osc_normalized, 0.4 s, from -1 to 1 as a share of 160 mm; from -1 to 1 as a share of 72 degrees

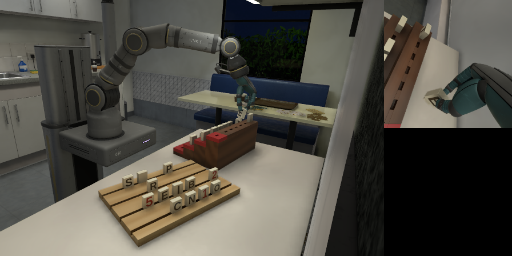R 564 194 1064, 2 -31 -95, 63 74 -23, 3, tips 13 28 104, 13 50 106, 5 37 57. Base. Camera 842 -627 1274, -48 81 -32, 85 52 4

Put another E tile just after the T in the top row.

[-0.078, 0.419, -0.078, 0.039, -0.077, -0.464, 1.00, 0.005, 0.011, -0.001, 0.002, -0.008, -0.006, 0.000, 0.000, 0.000, 0.000, 0.000, 0.000]
